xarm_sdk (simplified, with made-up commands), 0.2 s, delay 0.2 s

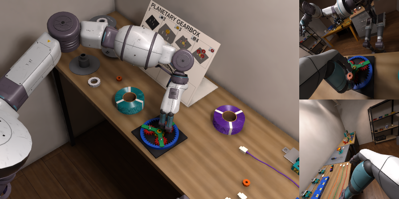R 647 -412 273, 77 14 -62, 17 -99 -2, 119, tips 21 -14 152, 30 130 154, 6 130 155. L 750 188 58, 0 1 -100, 60 80 1, 32, tips 21 -32 153, 34 -84 155, 9 -84 155. Base. Camera 318 -625 1143, 27 63 -72, 92 -39 0
right.set_servo_cartesian([646.8, -412.4, 273.4, -178.3, -51.6, 8.2])
right.set_gripper_position(850)
right.move_thumb(21.4, -13.6, 151.9)
right.move_index(29.9, 129.6, 153.6)
right.move_middle(5.8, 130.2, 154.5)
left.set_servo_cartesian([750.1, 188.3, 58.0, 179.4, -0.2, 143.1])
left.set_gripper_position(225)
left.move_thumb(20.8, -32.1, 153.1)
left.move_index(33.6, -83.8, 154.9)
left.move_middle(9.1, -84.2, 154.8)
base.move(0.0, 0.0, 0.0)

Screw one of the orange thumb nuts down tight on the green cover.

right.set_servo_cartesian([646.6, -412.5, 273.8, -178.3, -51.6, 8.1])
right.move_thumb(21.2, -13.5, 151.9)
right.move_middle(5.7, 130.2, 154.5)
left.set_servo_cartesian([749.1, 189.0, 56.7, 179.9, 0.5, 187.7])
left.set_gripper_position(220)
left.move_thumb(21.0, -32.2, 153.1)
left.move_index(33.6, -83.7, 155.1)
left.move_middle(9.1, -84.1, 154.9)
base.move(0.0, 0.1, 0.0)
